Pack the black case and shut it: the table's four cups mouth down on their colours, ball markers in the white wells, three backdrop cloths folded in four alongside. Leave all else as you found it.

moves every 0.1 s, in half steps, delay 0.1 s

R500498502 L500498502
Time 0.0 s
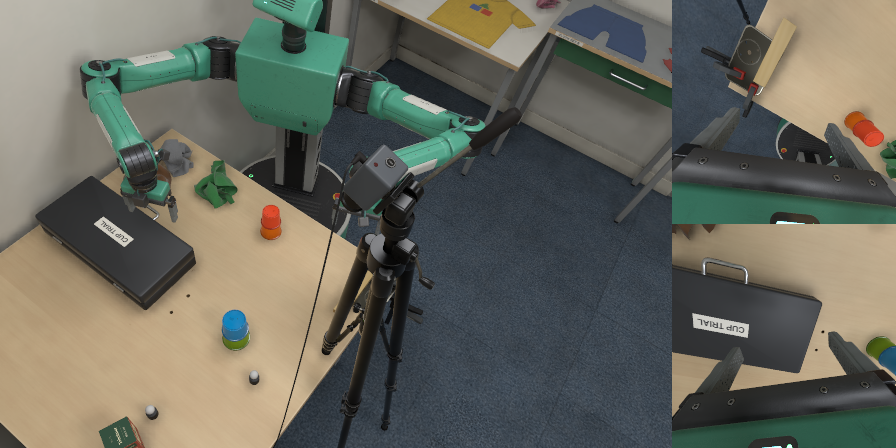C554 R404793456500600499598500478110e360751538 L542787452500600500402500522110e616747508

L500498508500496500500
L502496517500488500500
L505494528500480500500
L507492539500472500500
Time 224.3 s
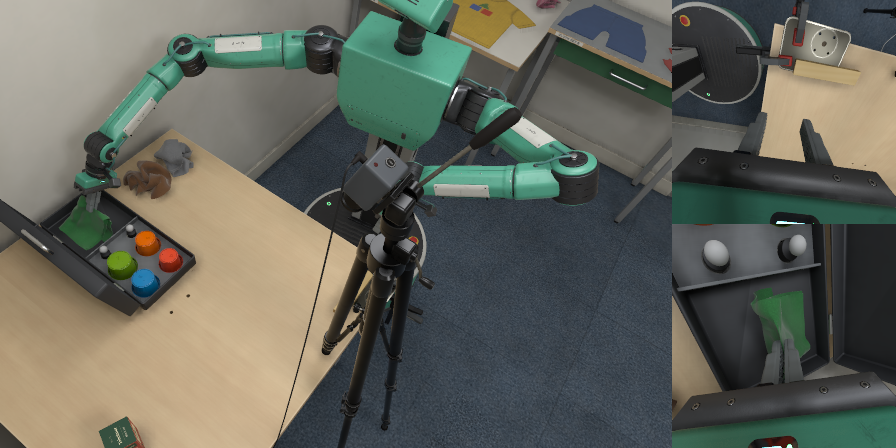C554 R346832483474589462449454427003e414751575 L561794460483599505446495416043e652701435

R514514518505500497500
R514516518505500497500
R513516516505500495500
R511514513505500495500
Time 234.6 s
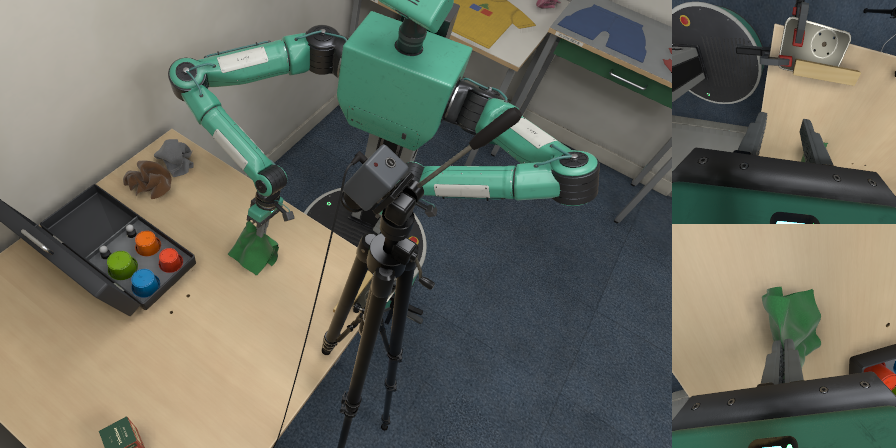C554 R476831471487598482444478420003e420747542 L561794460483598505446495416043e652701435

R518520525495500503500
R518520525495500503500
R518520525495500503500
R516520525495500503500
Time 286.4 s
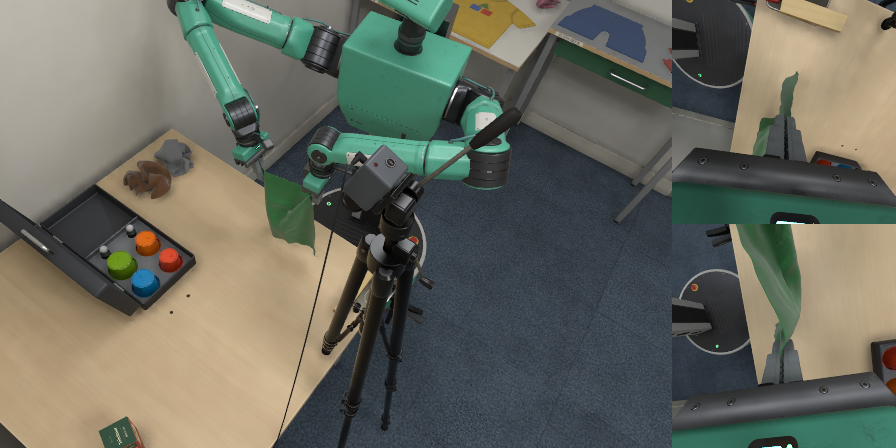C554 R474791495522596484443500417002e419704578 L515778465498600501452500413002e601697436

R492482523519500530500e507482463 L513520516501512502500
R492482523518500527500e507484465 L513518516501512502500
R495484519515500522500e505486470 L511514513500510500500
R497488514511500515500e506490475 L508510508500508500500
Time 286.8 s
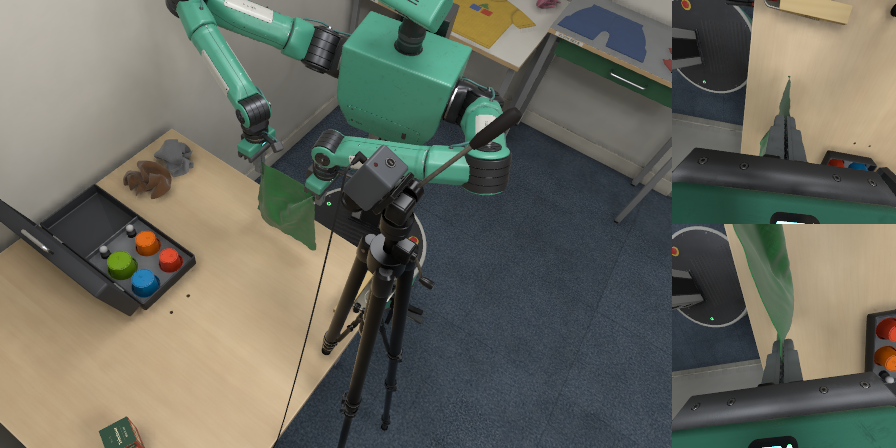C554 R472787499503600497443499418002e420701572 L517782468497600502445500417002e602699435

R500494508506500508500e501498486 L505504503
Re500500494 L504500501
hold
hold
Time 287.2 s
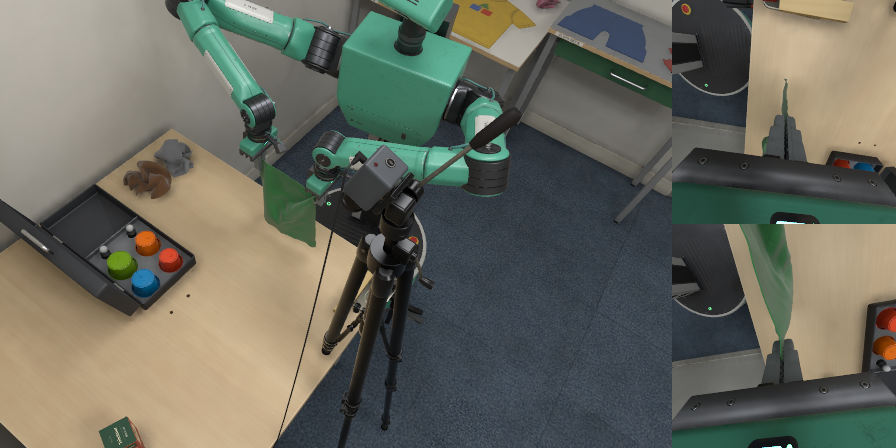C554 R472787500500600500443500418002e420700570 L517783468497600502443500418002e602700435

hold
hold
R502498500
hold
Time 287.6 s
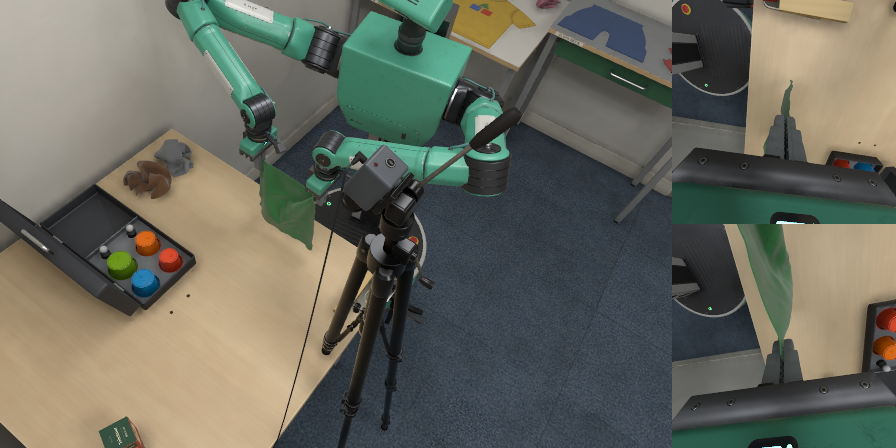C554 R472787500500600500443500418002e420700570 L517783468497600502443500418002e602700435

hold
hold
hold
hold
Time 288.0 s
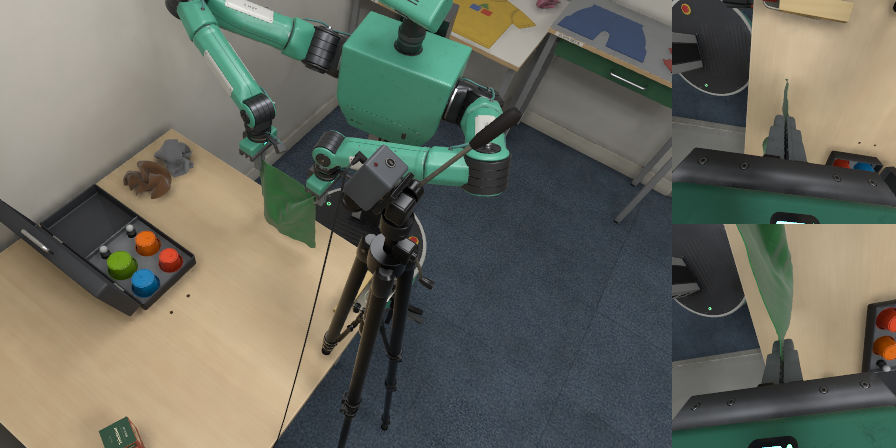C554 R472787500500600500443500418002e420700570 L517783468497600502443500418002e602700435

hold
hold
hold
hold
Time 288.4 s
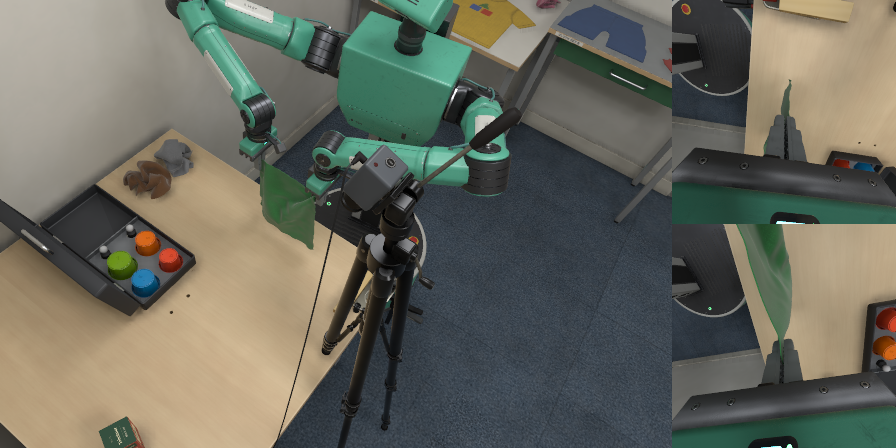C554 R472787500500600500443500418002e420700570 L517783468497600502443500418002e602700435

hold
hold
hold
hold
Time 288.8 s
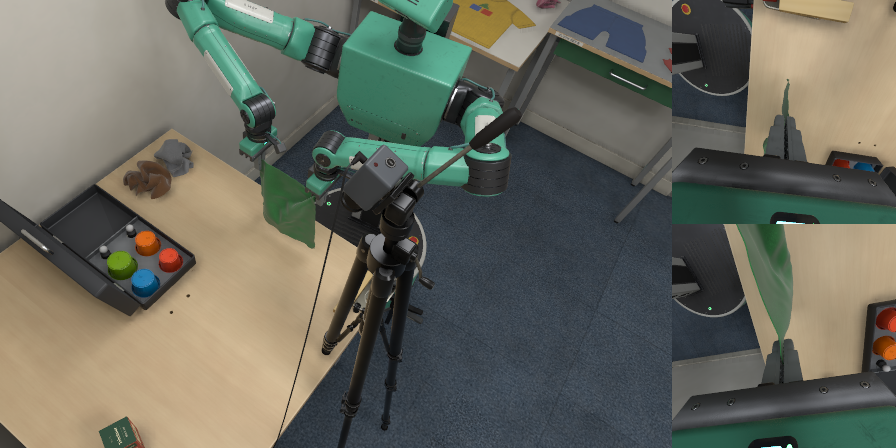C554 R472787500500600500443500418002e420700571 L517783468497600502443500418002e602700435

hold
hold
hold
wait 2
R501508496e494516492 L503508495
